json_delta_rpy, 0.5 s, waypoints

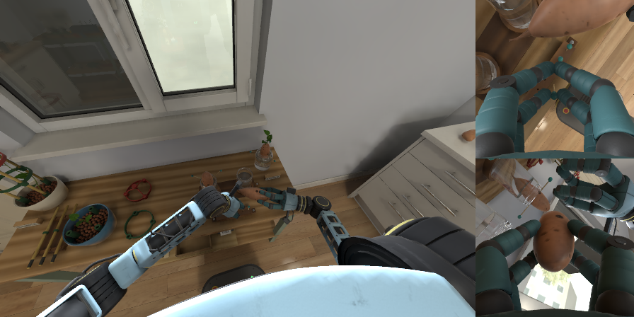R 370 -189 181, 48 88 1, -62 33 72, 27, tips 19 -22 130, 19 21 131, -19 20 130, -19 -20 131. L 369 -79 155, 24 -37 -90, -84 -54 0, 0, tips 19 6 130, 19 -7 130, -19 -12 131, -19 10 131. Base. Camera 126 -22 766, 60 -17 -78, -27 -96 0

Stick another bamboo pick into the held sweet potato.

{"right": {"position": {"x": 0.7, "y": 38.1, "z": 1.0}, "rotation": {"roll": -0.4, "pitch": -1.2, "yaw": -0.1}, "grip": 0.10, "thumb": {"thumb_x": -1.0, "thumb_y": 19.0, "thumb_z": -6.0}, "index": {"index_x": 2.0, "index_y": -28.1, "index_z": -13.0}, "middle": {"middle_x": 2.0, "middle_y": -26.1, "middle_z": -12.0}, "ring": {"ring_x": 2.0, "ring_y": 27.1, "ring_z": -12.0}}, "left": {"position": {"x": -13.0, "y": 0.5, "z": 123.1}, "rotation": {"roll": 0.7, "pitch": 1.5, "yaw": -0.4}, "thumb": {"thumb_x": 0.0, "thumb_y": -2.0, "thumb_z": -0.9}, "index": {"index_x": 0.0, "index_y": 3.3, "index_z": -1.3}, "middle": {"middle_x": 0.0, "middle_y": 6.2, "middle_z": -2.7}, "ring": {"ring_x": 0.0, "ring_y": -5.7, "ring_z": -2.4}}}
